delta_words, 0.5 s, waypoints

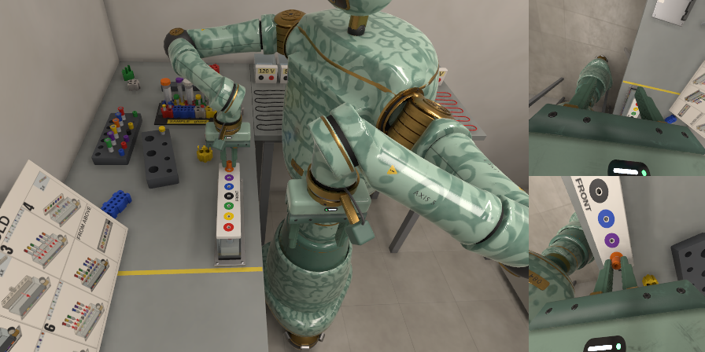R -62 666 696, 0 100 0, -100 0 -6, 15. L 110 477 326, 1 100 0, -100 1 -7, 68. Base. Camera 805, 4 72 70, 100 -5 0

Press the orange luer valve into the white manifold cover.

R down 18 tipaway 0 close 15 L left 1 tipaway 1 B500500500
